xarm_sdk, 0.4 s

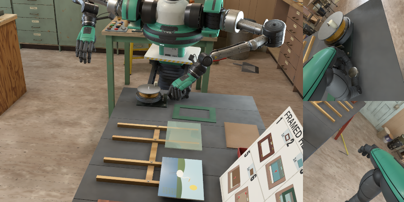R 414 -284 164, 1 0 -100, 97 26 1, 96, tips 15 -31 111, 21 125 111, 4 126 113, -13 126 109, -29 121 88. L 377 123 -3, -2 0 -100, -55 83 1, 9, tips 18 -29 106, 18 -64 108, 6 -43 67, -10 -40 59, -21 -40 54. Base. Camera 1649 354 644, -86 -24 -45, -28 96 3
right.set_servo_cartesian([414.1, -283.9, 164.5, 179.7, -0.1, 105.1])
right.set_gripper_position(850)
right.move_thumb(15.0, -31.4, 111.1)
right.move_index(20.7, 124.8, 111.5)
right.move_middle(3.9, 125.6, 112.6)
right.move_ring(-12.7, 126.2, 108.9)
right.move_little(-29.4, 121.2, 88.0)
left.set_servo_cartesian([377.1, 123.0, -2.6, 179.6, -1.0, -146.4])
left.set_gripper_position(82)
left.move_thumb(17.7, -29.4, 106.0)
left.move_index(17.6, -63.8, 108.0)
left.move_middle(6.3, -43.5, 66.7)
left.move_ring(-9.6, -39.6, 58.9)
left.move_little(-21.1, -39.5, 53.6)
base.move(0.0, 0.0, 0.0)

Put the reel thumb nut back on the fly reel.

right.move_thumb(14.4, -30.7, 111.9)
right.move_middle(3.9, 125.4, 112.7)
right.move_ring(-12.7, 126.5, 108.8)
right.move_little(-29.6, 121.7, 87.4)
left.set_servo_cartesian([378.0, 123.9, 48.0, 179.6, -1.0, -146.4])
left.set_gripper_position(0)
left.move_thumb(17.3, -34.0, 103.8)
left.move_index(18.8, -56.6, 105.1)
left.move_middle(6.3, -44.5, 63.0)
left.move_ring(-9.6, -41.4, 56.9)
left.move_little(-21.1, -40.5, 52.2)
